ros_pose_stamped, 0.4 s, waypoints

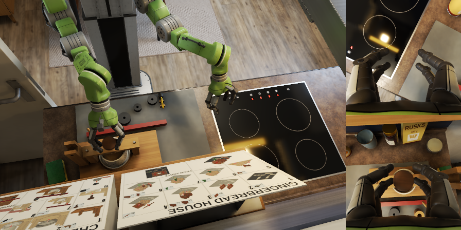R 673 -61 225, 61 -2 -79, -3 -100 1, 39, tips 19 -27 146, 18 27 147, -18 30 147, -18 -30 147. L 555 418 148, 40 18 -90, 43 -90 0, 61, tips 18 39 147, 18 -38 147, -18 -39 147, -18 38 147. Base. Camera 934 41 1057, -37 16 -91, 20 97 9
right_pose: {position: {x: 0.6726, y: -0.0614, z: 0.2249}, orientation: {x: 0.946, y: -0.013, z: 0.323, w: 0.008}}
right_gripper: {position: 0.0388}
right_thumb: {thumb_x: 0.0185, thumb_y: -0.0274, thumb_z: 0.1462}
right_index: {index_x: 0.0184, index_y: 0.0274, index_z: 0.1468}
right_middle: {middle_x: -0.0184, middle_y: 0.0297, middle_z: 0.1467}
right_ring: {ring_x: -0.0184, ring_y: -0.0298, ring_z: 0.1467}
left_pose: {position: {x: 0.5547, y: 0.4181, z: 0.1484}, orientation: {x: -0.951, y: -0.213, z: -0.219, w: 0.048}}
left_gripper: {position: 0.0607}
left_thumb: {thumb_x: 0.0183, thumb_y: 0.0386, thumb_z: 0.1468}
left_index: {index_x: 0.0184, index_y: -0.0381, index_z: 0.1466}
left_middle: {middle_x: -0.0184, middle_y: -0.0386, middle_z: 0.1468}
left_ring: {ring_x: -0.0184, ring_y: 0.0384, ring_z: 0.1468}
base: {forward: 0.0000, left: 0.0000, turn_left: 0.000}

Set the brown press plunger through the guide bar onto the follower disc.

right_pose: {position: {x: 0.6727, y: -0.0606, z: 0.2149}, orientation: {x: 0.946, y: -0.013, z: 0.323, w: 0.008}}
right_gripper: {position: 0.0389}
right_thumb: {thumb_x: 0.0185, thumb_y: -0.0276, thumb_z: 0.1463}
right_index: {index_x: 0.0184, index_y: 0.0277, index_z: 0.1468}
right_middle: {middle_x: -0.0184, middle_y: 0.0097, middle_z: 0.1417}
right_ring: {ring_x: -0.0184, ring_y: -0.0087, ring_z: 0.1408}
left_pose: {position: {x: 0.5546, y: 0.4182, z: 0.1485}, orientation: {x: -0.951, y: -0.213, z: -0.219, w: 0.048}}
left_gripper: {position: 0.0606}
left_thumb: {thumb_x: 0.0183, thumb_y: 0.0382, thumb_z: 0.1468}
left_index: {index_x: 0.0184, index_y: -0.0382, index_z: 0.1466}
left_middle: {middle_x: -0.0184, middle_y: -0.0385, middle_z: 0.1468}
left_ring: {ring_x: -0.0184, ring_y: 0.0379, ring_z: 0.1469}
base: {forward: 0.0000, left: 0.0001, turn_left: 0.000}
